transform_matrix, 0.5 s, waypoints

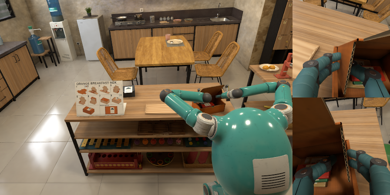R 580 -113 915, 79 12 -60, 7 -99 -11, 21, tips 0 -18 145, 12 19 147, -12 21 146. L 569 81 919, 80 -6 -59, 1 -99 13, 0, tips 0 7 144, 12 -6 145, -12 -8 146. Base. Camera -696 617 1813, 84 -7 -54, -12 -99 -6
right matrix: 0.609 0.065 0.791 0.580 -0.050 -0.991 0.120 -0.113 0.792 -0.113 -0.600 0.915; gripper: 0.021; thumb: 0.000 -0.018 0.145; index: 0.012 0.019 0.147; middle: -0.012 0.021 0.146
left matrix: 0.594 0.015 0.804 0.569 0.111 -0.992 -0.064 0.081 0.796 0.127 -0.591 0.919; gripper: 0.000; thumb: 0.000 0.007 0.144; index: 0.012 -0.006 0.145; middle: -0.012 -0.008 0.146
base: 0.000 0.000 0.000

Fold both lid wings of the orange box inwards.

right matrix: 0.771 0.041 0.635 0.519 -0.033 -0.994 0.104 -0.138 0.636 -0.101 -0.765 0.953; gripper: 0.032; thumb: 0.000 -0.028 0.145; index: 0.012 0.028 0.147; middle: -0.012 0.028 0.147
left matrix: 0.603 0.013 0.798 0.571 0.105 -0.992 -0.064 0.080 0.791 0.122 -0.600 0.915; thumb: 0.000 -0.017 0.129; index: 0.012 0.016 0.134; middle: -0.012 0.009 0.137
